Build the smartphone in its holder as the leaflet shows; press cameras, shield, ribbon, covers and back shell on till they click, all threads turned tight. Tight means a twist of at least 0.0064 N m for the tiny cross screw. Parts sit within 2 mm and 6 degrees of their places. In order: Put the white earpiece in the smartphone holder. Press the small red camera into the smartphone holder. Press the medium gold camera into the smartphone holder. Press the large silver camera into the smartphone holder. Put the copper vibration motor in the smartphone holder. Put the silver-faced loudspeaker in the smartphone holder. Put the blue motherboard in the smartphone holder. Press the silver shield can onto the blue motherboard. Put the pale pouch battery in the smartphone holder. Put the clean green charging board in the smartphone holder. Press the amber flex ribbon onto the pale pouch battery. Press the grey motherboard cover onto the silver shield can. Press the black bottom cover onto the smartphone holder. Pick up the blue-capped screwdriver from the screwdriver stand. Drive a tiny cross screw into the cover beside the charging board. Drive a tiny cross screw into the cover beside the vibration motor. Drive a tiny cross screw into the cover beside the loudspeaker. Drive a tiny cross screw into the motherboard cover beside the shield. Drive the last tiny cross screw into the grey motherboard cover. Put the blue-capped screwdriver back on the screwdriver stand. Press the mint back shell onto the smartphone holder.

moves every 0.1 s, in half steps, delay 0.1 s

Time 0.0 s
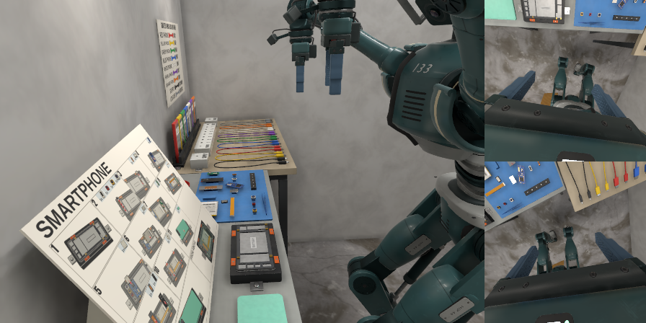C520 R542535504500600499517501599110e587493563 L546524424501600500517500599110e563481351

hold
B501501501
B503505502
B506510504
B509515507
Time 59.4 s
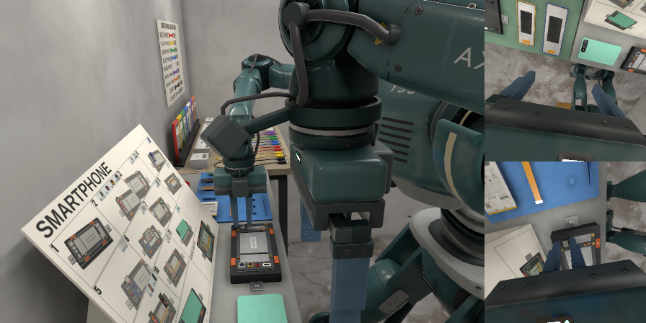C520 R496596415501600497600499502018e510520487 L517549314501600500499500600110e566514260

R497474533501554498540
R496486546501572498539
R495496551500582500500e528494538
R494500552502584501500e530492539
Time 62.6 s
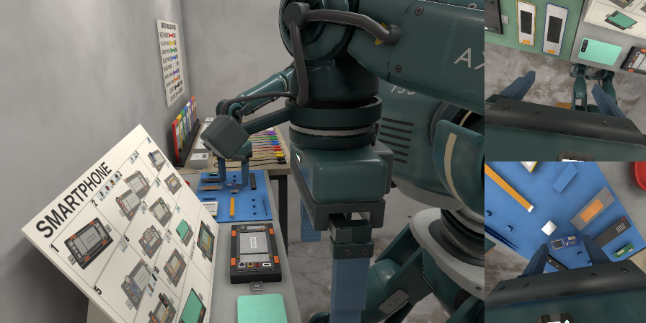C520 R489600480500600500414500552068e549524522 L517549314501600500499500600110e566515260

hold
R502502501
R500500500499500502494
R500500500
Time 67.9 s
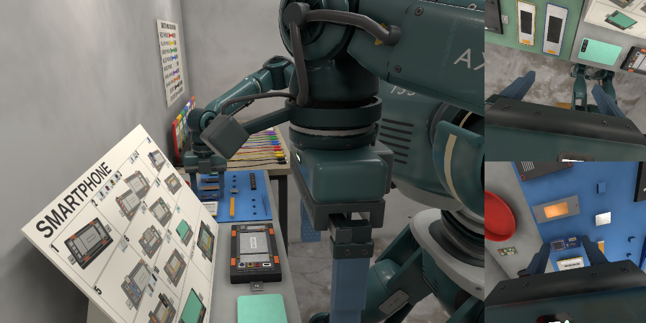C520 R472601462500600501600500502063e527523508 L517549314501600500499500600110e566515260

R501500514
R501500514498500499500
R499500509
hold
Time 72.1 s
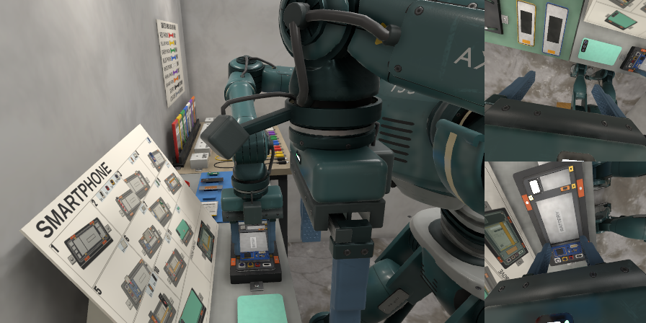C520 R502597390502600500600498502055e502519462 L517549314501600500499500600110e566514260

R499504502491500499500
R500504500
R500504500
R500504500
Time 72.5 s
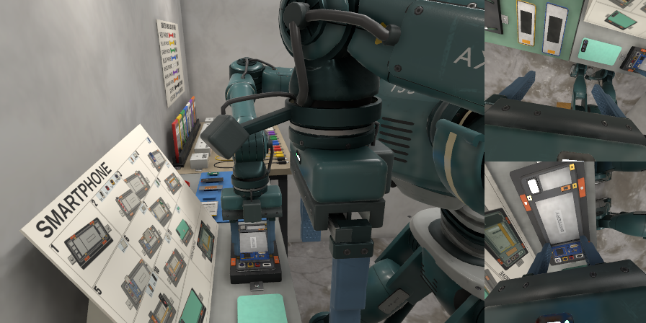C520 R502597390502600494600498502055e502520465 L517549314501600500499500600110e566515260

hold
hold
R497498501
R496494500
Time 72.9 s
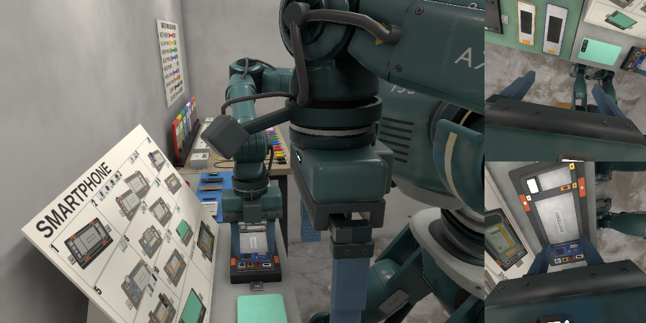C520 R502598390502600494600499502055e502521465 L517549314501600500499500600110e566514260

R499496502
R503502502
hold
R503502499
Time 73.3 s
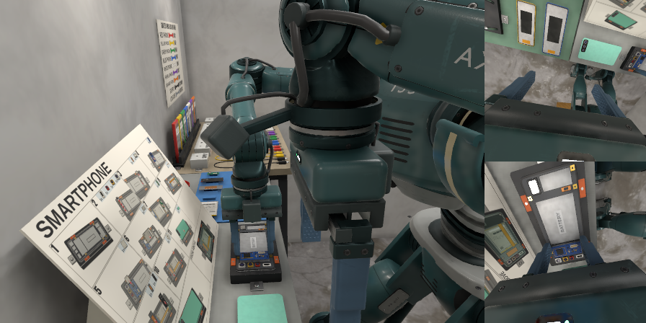C520 R502598390502600494600499502055e502520466 L517549314501600500499500600110e566514260

R501502498
hold
R500502500
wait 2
R500500500500500500510
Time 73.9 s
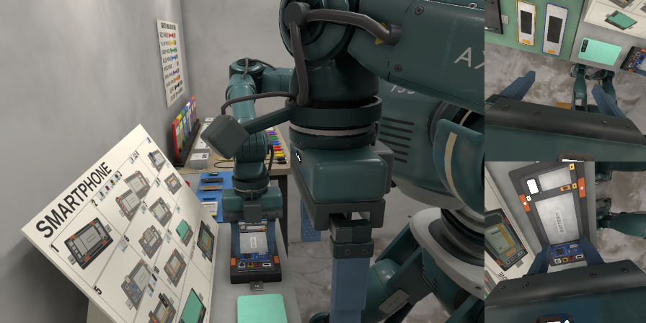C520 R502598390501600494600499502055e502521465 L517549314501600500499500600110e566514260

R500500500498500499505
hold
R500500500500500500500
hold
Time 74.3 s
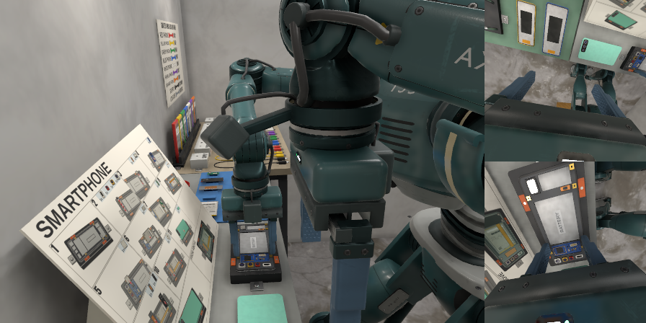C520 R502598390502600493600498502060e502521466 L517549314501600500499500600110e566514260

hold
R500490500
R500478504500500500475
R496468526
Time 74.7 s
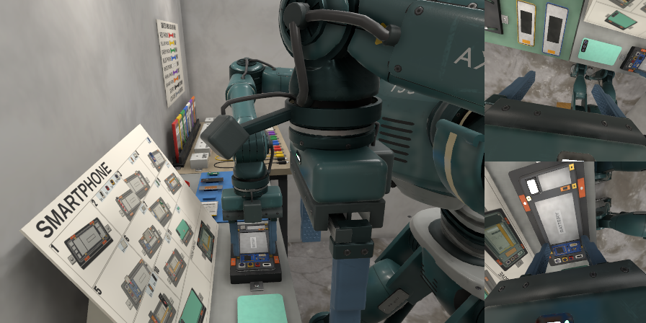C520 R502597390502600494600499502060e502520466 L517549314501600500499500600110e566514260

R494466550
R489478577503500499500
R487494595e534488583
R485500603
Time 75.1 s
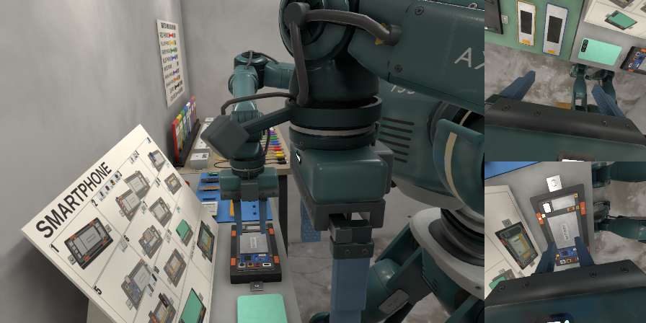C520 R500591400502600495600499502035e506517476 L517549314501600500499500600110e566515260

R485500603503500499500
R484500605
R485500603
R485500603503500499500
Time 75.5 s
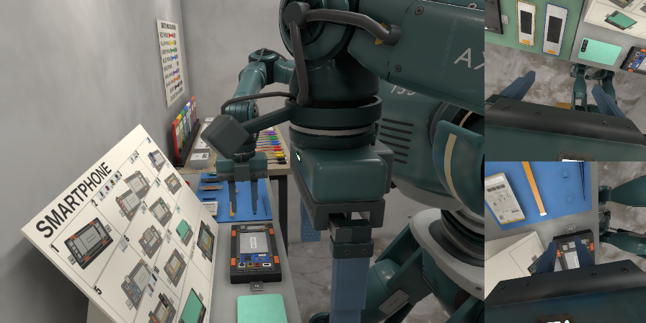C520 R497591424502600496600498502035e517517496 L517549314501600500499500600110e566515260

R483500602504502500500e561502562
R483500602e564502557
R484500605e565508551
R484500605503500499500
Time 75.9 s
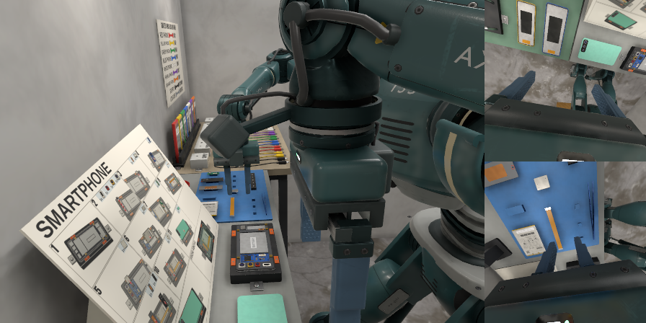C520 R494591444501600497600499502035e531518511 L517549314501600500499500600110e566515260

R485502598
R485514587
R489526568503500499500
R495528536
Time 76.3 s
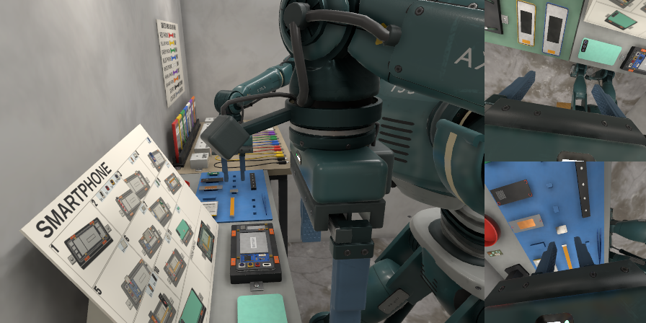C520 R491591466502600498600498502035e544522520 L517549314501600500499500600110e566515260

R498526511502500501500
R499514502
R500504500
hold
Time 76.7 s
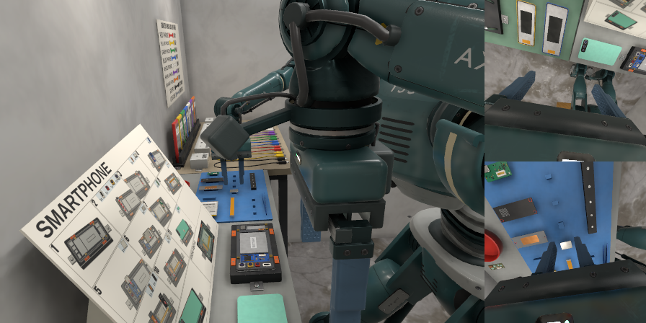C520 R490597473501600499600499502035e545523520 L517549314501600500499500600110e566515260

hold
R498512499
R498524499502500501500
R498522499
R500514500
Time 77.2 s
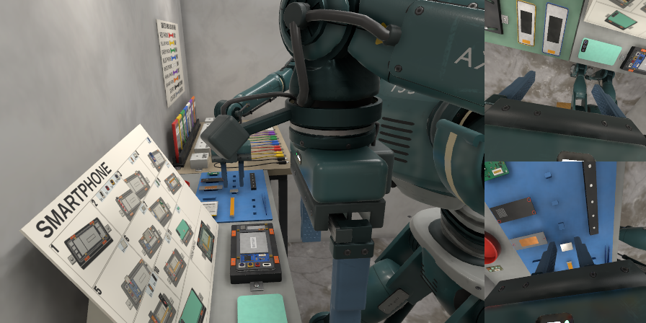C520 R489600473501600500600499502035e544524520 L517549314501600500499500600110e566514260

hold
hold
R500500500500500500494
hold
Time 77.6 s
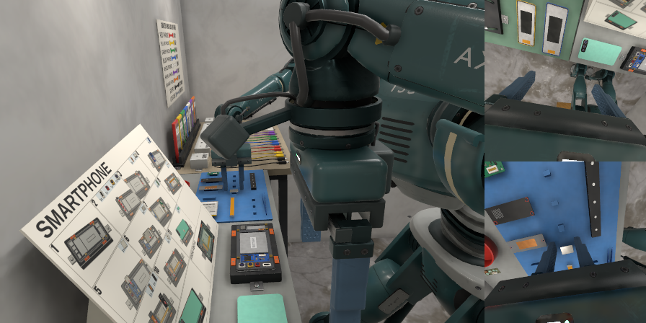C520 R489602473501600500600499502035e544525520 L517549314501600500499500600110e566514260

hold
R500500500500500500494
hold
R500500500500500500494
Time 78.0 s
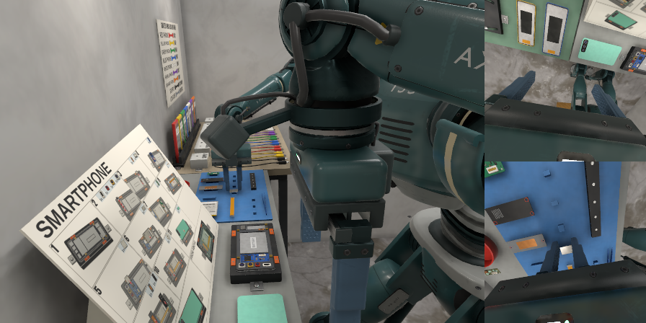C520 R489602473501600500600499502024e544525520 L517549314501600500499500600110e566514260

hold
hold
hold
hold
R500488500
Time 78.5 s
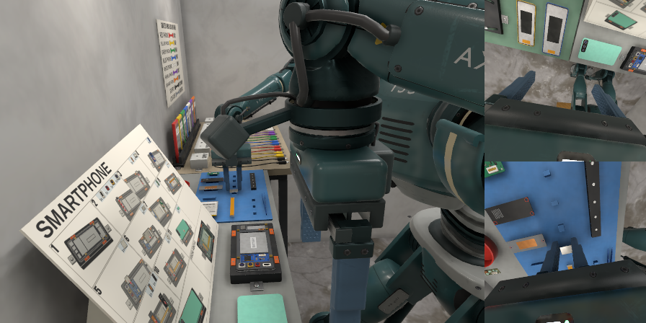C520 R489602473501600500600499502023e544525520 L517549314501600500499500600110e566514260

R499474497
R502456485
R504448465e491478495
R509464435e466478479
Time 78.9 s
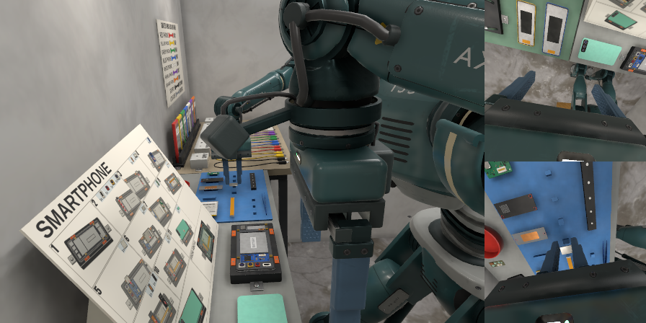C520 R489594471501600500600499501023e544523520 L517549314501600500499500600110e566514260

R512486407e445480467
R512498395e432486454
R511500392e430486449
R513500393e432490443
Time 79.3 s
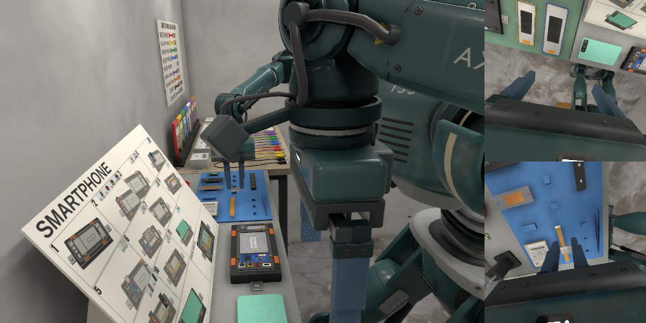C520 R492591451501600501600499502023e533519513 L517549314501600500499500600110e566515260

R513500393e432488434
R512500395e435490426
R511500397e440496422
R512500395e444496415
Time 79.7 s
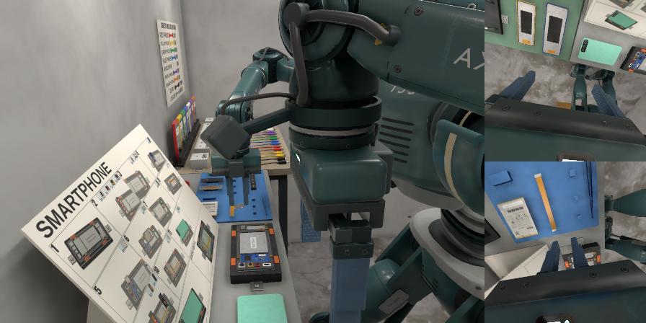C520 R494591427501600500600499502023e518516498 L517549314501600500499500600110e566515260

R510500394e450494409
R510500394
R512502395
R510508406
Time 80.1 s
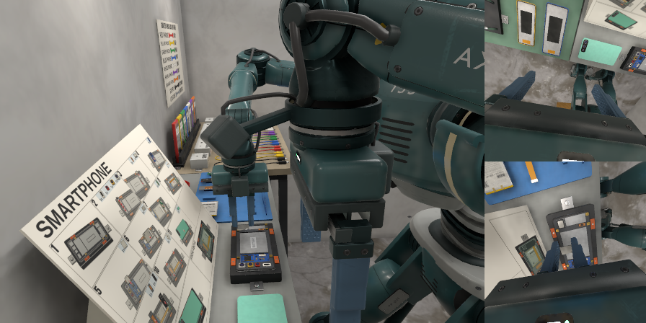C520 R497591403501600500600499502023e506516478 L517549314501600500499500600110e566515260

R509516424
R505522456
R501524487
R500516500
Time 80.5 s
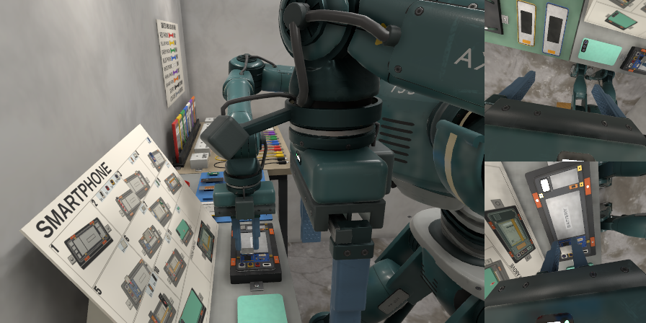C520 R499595389501600500600499501023e502518462 L517549314501600500499500600110e566515260

hold
hold
R499502502496500500500
R499504502493502500500
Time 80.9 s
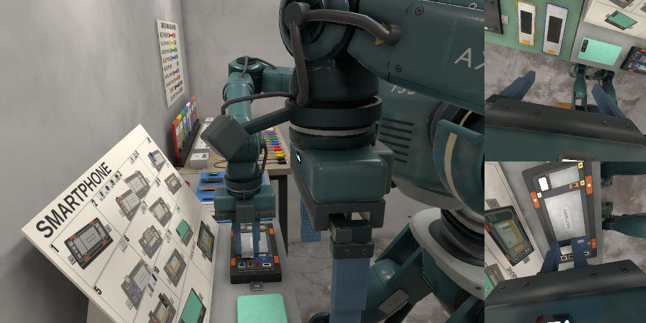C520 R499596389501600500600499502023e502519462 L517549314501600500499500600110e566515260

R500506500
R500506500497500501500
R500506500
R500504500
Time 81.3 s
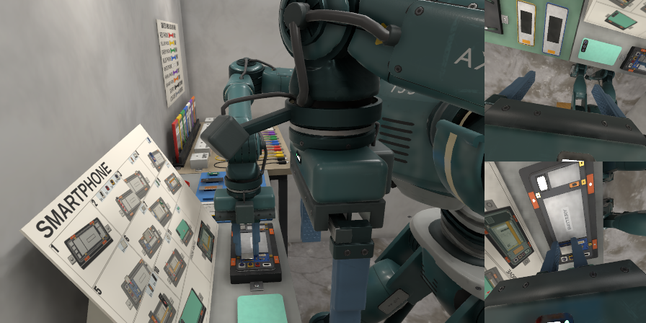C520 R498597389501600496600499501023e502521464 L517549314501600500499500600110e566515260

hold
hold
R500500500500500500510
R500500500500500500504
hold
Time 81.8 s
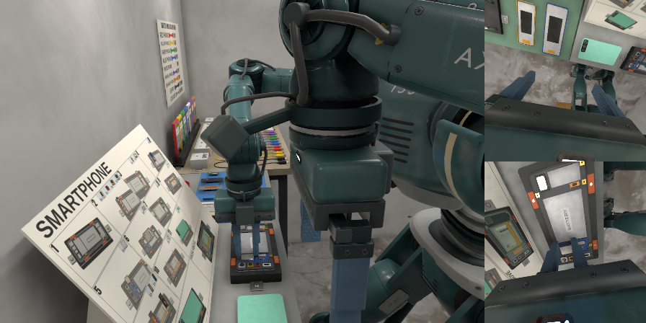C520 R498598389501600496600499501025e502521464 L517549314501600500499500600110e566515260

hold
R500496500
R500488500
R500488493503500499473
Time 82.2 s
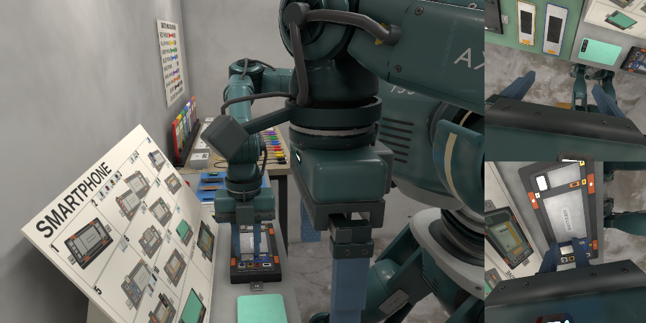C520 R498598389501600496600499501027e502521464 L517549314501600500499500600110e566515260

R500494481505498499500
R501498479505498499500
hold
R499502497
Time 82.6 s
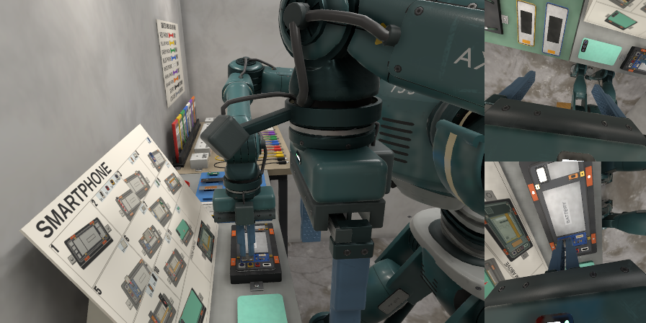C520 R498596387501600498600499502005e501520460 L517549314501600500499500600110e566515260

R500508500
R500512500
R502512501
R502510501
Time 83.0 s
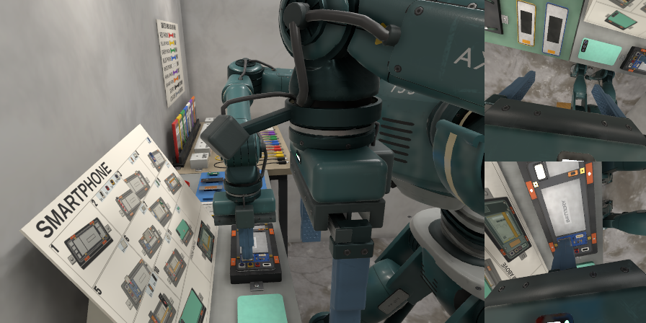C520 R499597386502600499600498502000e501521459 L517549314501600500499500600110e566515260

R503512502
R502514504
hold
R502508501
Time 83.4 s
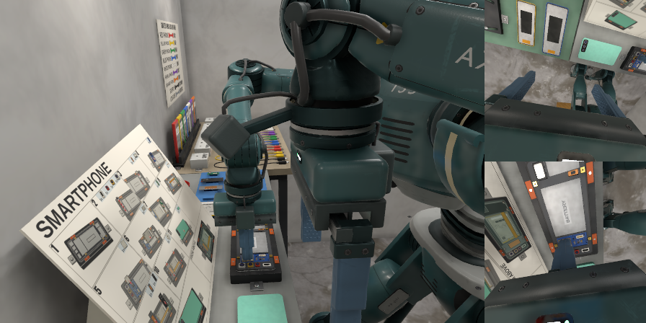C520 R499598386501600499600499502000e501521459 L517549314501600500499500600110e566515260

R500504500
R500500500
hold
hold
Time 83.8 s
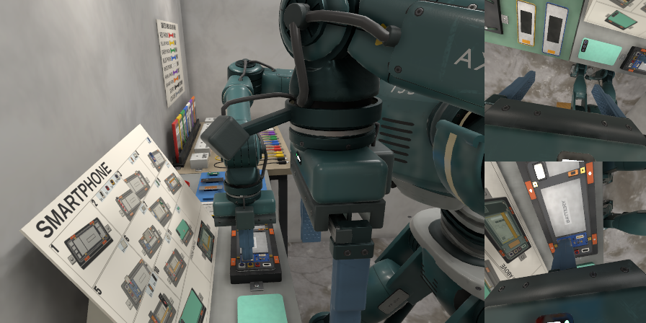C520 R499598386501600499600499502000e501521459 L517549314501600500499500600110e566515260

R500490500
R501480503502500501540
R507470520502500501540
R512468542500500500540
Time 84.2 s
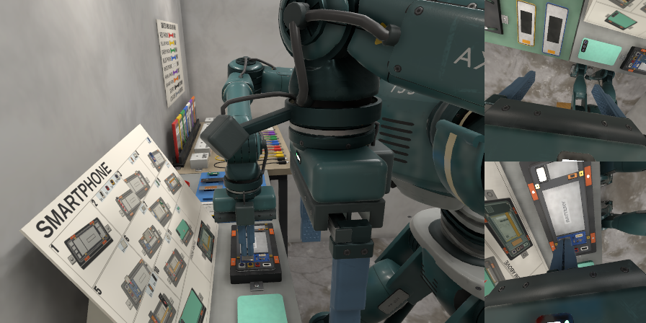C520 R499596387501600500600499502001e501520459 L517549314501600500499500600110e566515260

R518480567500500500540e517474569
R523494586500500500540
R520498596500500500539
R509500598
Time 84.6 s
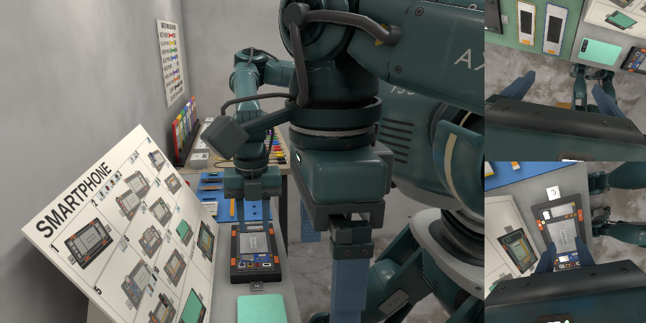C520 R503591403501600499600499502042e505515473 L517549314501600500499500600110e566515260

R490500594
R472502593
R455502587
R443500580e540502554
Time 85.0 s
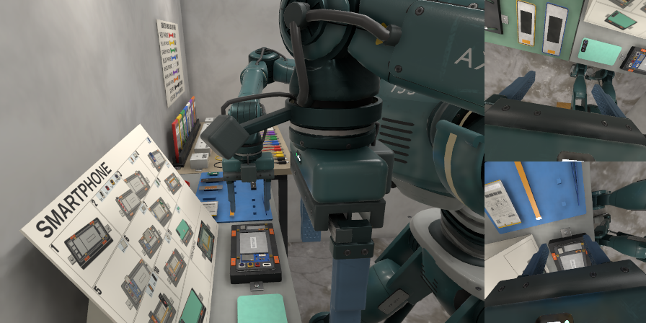C520 R501591422501600499600499502067e515516494 L517549314501600500499500600110e566515260

R434498575e531500537
R431498568e521506524
R428500566500502500500e516506519
R426502565
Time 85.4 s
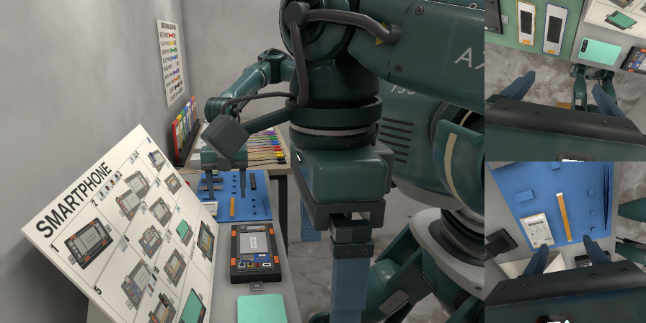C520 R485591440501600499600499502067e522517503 L517549314501600500499500600110e566515260

R439512555500500500500
R455524540
R475528522
R492524505
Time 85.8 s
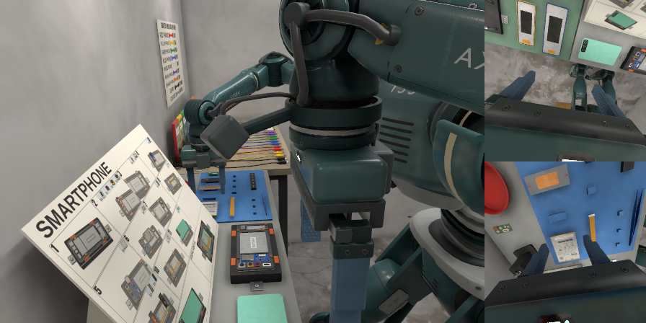C520 R473594451502600499600498501067e523520504 L517549314501600500499500600110e566515260

R500514500
hold
hold
hold
R499512497
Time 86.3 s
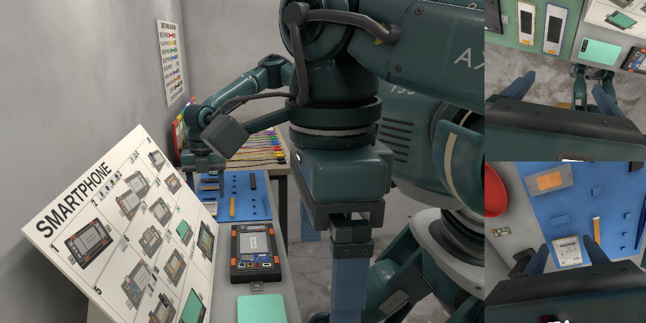C520 R472597452501600499600499501067e523521504 L517549314501600500499500600110e566515260

R499522497
R498520499
R500512500
R500506500
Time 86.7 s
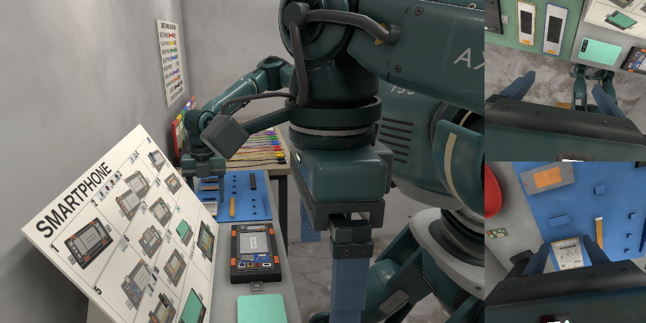C520 R472600452501600499600499501067e522522504 L517549314501600500499500600110e566515260

hold
hold
R500500500500500500491
hold
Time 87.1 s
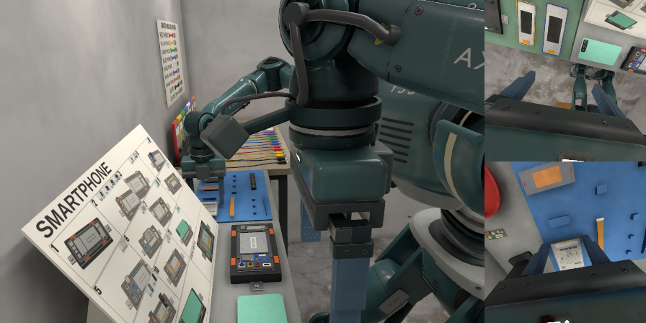C520 R472601452501600499600499501067e522523504 L517549314501600500499500600110e566515260

hold
R500500500500500500491
hold
hold
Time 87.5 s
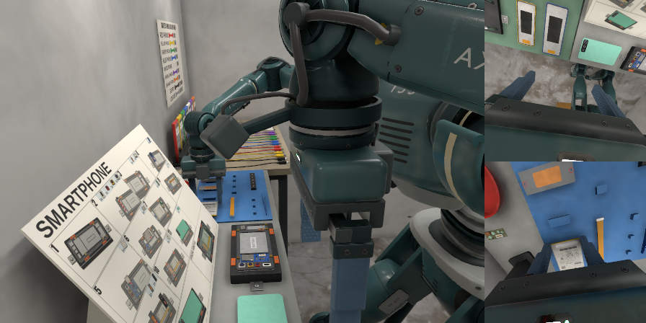C520 R472601452501600499600499501055e522523504 L517549314501600500499500600110e566515260

hold
R500500500500500500491
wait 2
R500490500
R503476499499500502500
R514458497
R530450492
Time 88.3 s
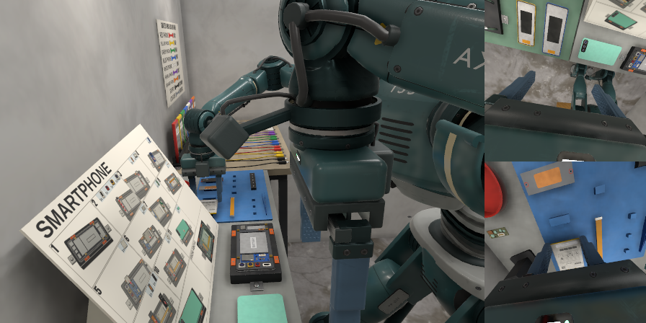C520 R472600451501600499600499501055e522522504 L517549314501600500499500600110e566515260

R556466480
R578488463e512482507
R573498441e493486491
R561500422501500498500e471492471
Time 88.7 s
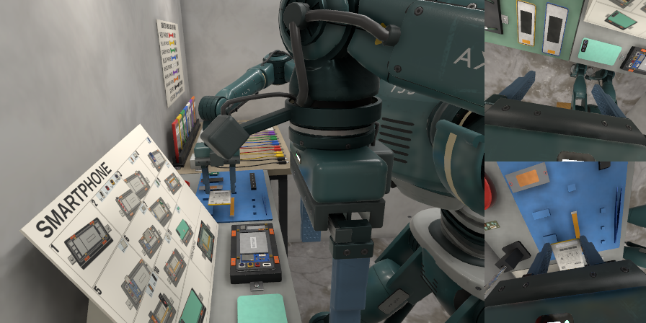C520 R482592448500600499600500501055e526518507 L517549314501600500499500600110e566515260

R548502412e454494449
R538500406e447492436
R533500403
R532502405
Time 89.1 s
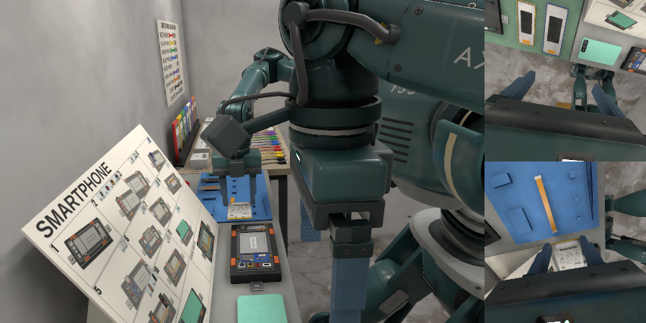C520 R495591428501600500600499501055e517516497 L517549314501600500499500600110e566514260

R527510416
R521518433
R511522462
R503522488
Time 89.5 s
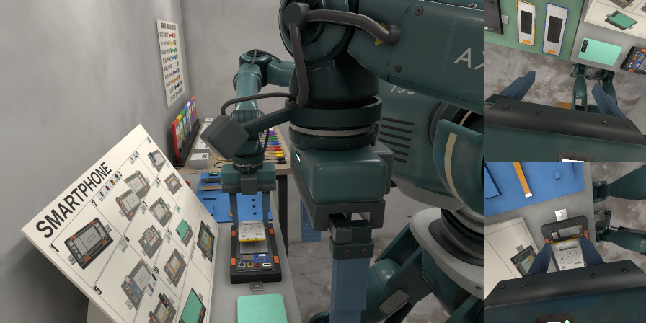C520 R501593409501600500600499501055e508517482 L517549314501600500499500600110e566514260

R500514500
hold
hold
hold
R499502502
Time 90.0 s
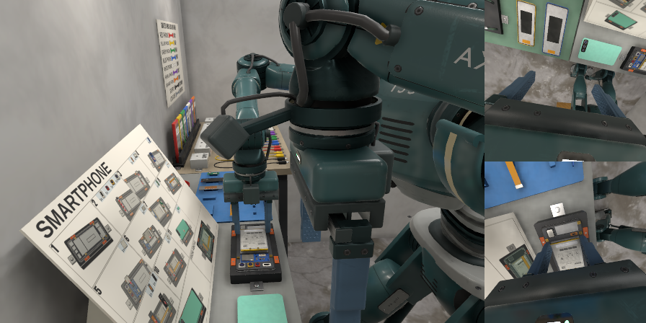C520 R502597408501600499600499501055e507519480 L517549314501600500499500600110e566515260

R499504502
R500506500
R500504500
R500504500
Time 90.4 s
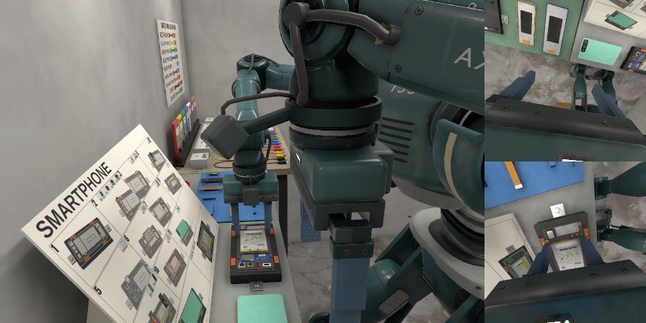C520 R502598408501600499600499501055e507519480 L517549314501600500499500600110e566515260

hold
hold
hold
R500500500500500500510
R500500500500500500505
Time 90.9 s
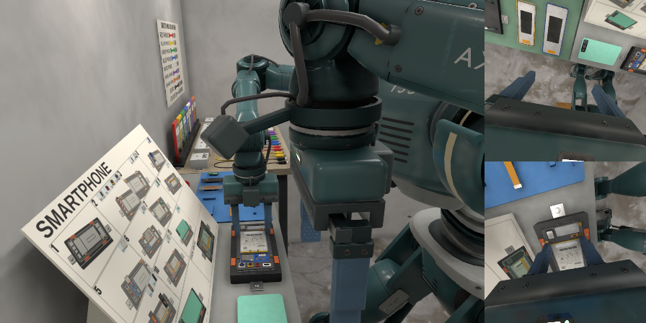C520 R502598408501600499600499501055e507520480 L517549314501600500499500600110e566515260

hold
hold
R500494500
R500484500
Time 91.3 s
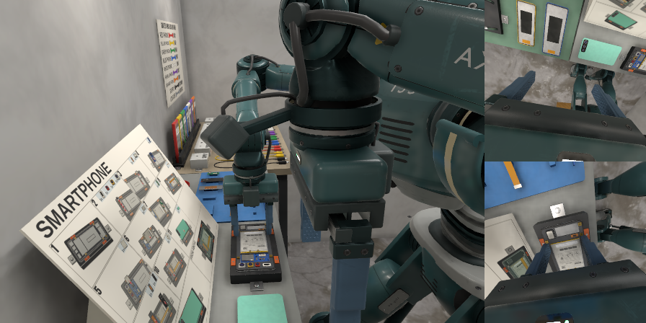C520 R502598408501600499600499501060e507520480 L517549314501600500499500600110e566515260

R498474511500506500468
R491468530500516500500
R483472555500526500500e528480550
R474486578501536498500e540484566
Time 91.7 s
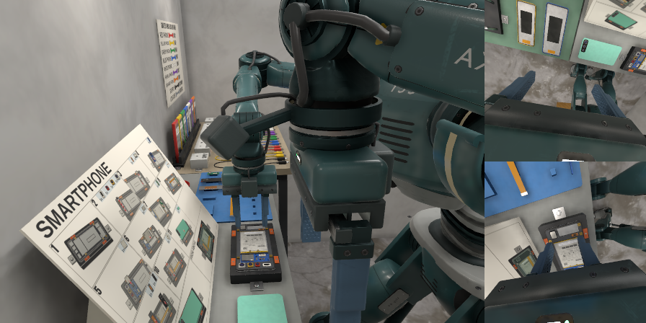C520 R501593411501600499600499495042e509517484 L517549314501600500499500600110e566515260

R471496592501542498500
R467500597500544500500
R467500597502544501500
R468500595502544501500
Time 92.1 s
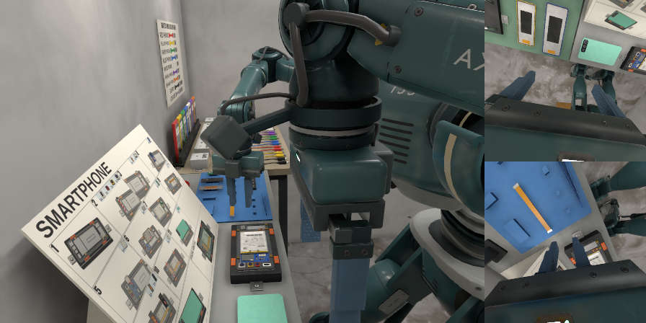C520 R494591430501600499594499466028e519516499 L517549314501600500499500600110e566515260

R468500595500544500500
R468500595501544498500
R468500593501544498500e544504536
R467500594500544500500e541500529
